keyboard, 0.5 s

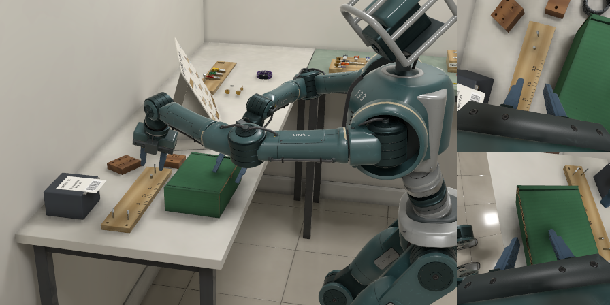R -5 861 1751, -44 80 -40, -90 -37 25, 58. L -211 827 1749, -15 93 34, 97 21 -14, 40. Base. Camera 1739, 0 41 91, 100 0 0

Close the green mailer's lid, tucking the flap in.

R> d2 r14 w8 x1 L> a41 r3 s35 k4 q3 j18 x1
